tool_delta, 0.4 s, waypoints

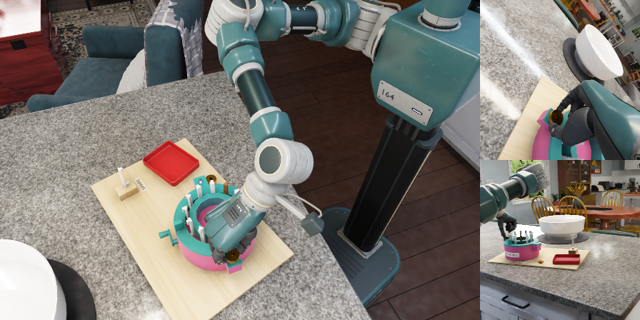R -19 614 308, -3 100 6, -84 1 -54, 10, tips 16 29 124, 15 65 125, 7 43 69, -10 40 61, -21 39 55. Base. Camera 721, 0 75 66, 100 1 0

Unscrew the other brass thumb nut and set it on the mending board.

R499501500500501427490t498507498i501492498m500500495r500501496l500501497
